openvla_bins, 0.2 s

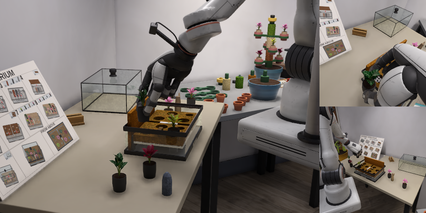R -40 2 1186, -37 93 7, -26 -17 95, 8, tips 22 42 175, 32 91 180, 8 52 100, -13 48 93, -28 49 85. Base. Camera 526, 0 -95 -30

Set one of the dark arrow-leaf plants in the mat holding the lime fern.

130 125 156 128 120 125 0 128 128 128 128 128 128 128 128 128 128 128 128 128 128 128 128 128 128
